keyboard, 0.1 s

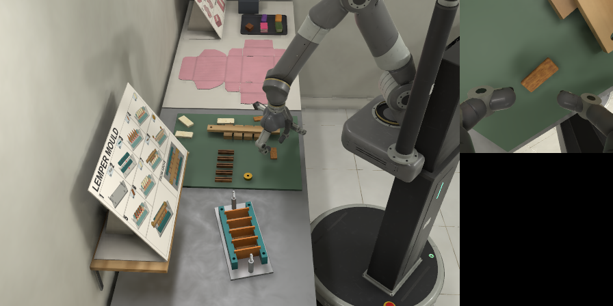R 141 1209 1347, 1 100 1, 73 -1 68, 48, tips 0 -37 159, 30 124 157, 0 35 161, -30 123 158. Base. Camera 1269, -1 68 74, 100 2 0

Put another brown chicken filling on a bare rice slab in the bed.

> r1 q11 x1
